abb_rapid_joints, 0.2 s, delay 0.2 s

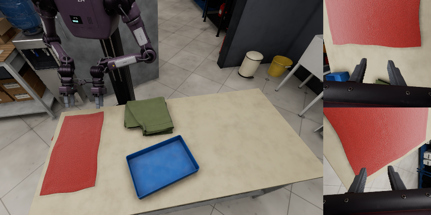R joints -11 30 -44 114 26 -59 -69, 409 -114 140, 57 4 -82, 82 11 57, 44. L joints -1 25 -65 110 59 -63 -74, 384 75 139, 57 4 -82, -82 -11 -57, 44. Torso joints 919. Base. Camera 938 564 867, -63 -11 -77, -16 99 0
T_ROB_R: MoveAbsJ [-11.1,30.1,-44.1,114.3,25.6,-58.6,-68.8], vmax, fine, tool0;
T_ROB_R: g_MoveTo 44.0;
T_ROB_L: MoveAbsJ [-1.0,24.6,-64.6,109.6,59.4,-62.6,-73.8], vmax, fine, tool0;
T_ROB_L: g_MoveTo 43.5;
Set_torso [919.4];
Set_base [0.0,0.0,0.0];

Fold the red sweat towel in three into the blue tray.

T_ROB_R: MoveAbsJ [-7.2,13.3,-22.2,103.4,-5.7,-68.6,-69.4], vmax, fine, tool0;
T_ROB_L: MoveAbsJ [-0.4,14.1,-49.6,101.2,42.9,-73.0,-70.2], vmax, fine, tool0;
Set_base [-0.1,0.1,0.0];
